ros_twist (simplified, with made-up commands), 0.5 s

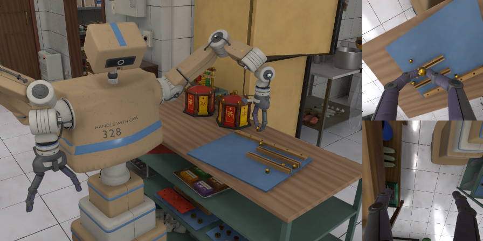R 287 -373 190, 0 0 -100, 0 100 0, 126, tips 0 -74 146, 0 74 147. L 384 473 198, 0 0 -100, -89 45 0, 12, tips 0 14 145, 0 -14 145. Base. Camera 1166 -697 790, -68 63 -38, 68 74 1

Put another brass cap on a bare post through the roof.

right_twist: {linear: {x: 0.000, y: 0.001, z: 0.000}, angular: {x: 0.00, y: 0.00, z: 0.00}}
right_gripper: {position: 0.126}
right_thumb: {thumb_x: 0.000, thumb_y: 0.000, thumb_z: 0.000}
right_index: {index_x: 0.000, index_y: 0.000, index_z: 0.000}
left_twist: {linear: {x: 0.000, y: 0.001, z: -0.001}, angular: {x: 0.00, y: 0.00, z: 0.00}}
left_gripper: {position: 0.000}
left_thumb: {thumb_x: 0.000, thumb_y: 0.000, thumb_z: 0.000}
left_index: {index_x: 0.000, index_y: 0.000, index_z: 0.000}
cmd_vel: {linear: {x: -0.169, y: 0.016}, angular: {z: 0.000}}
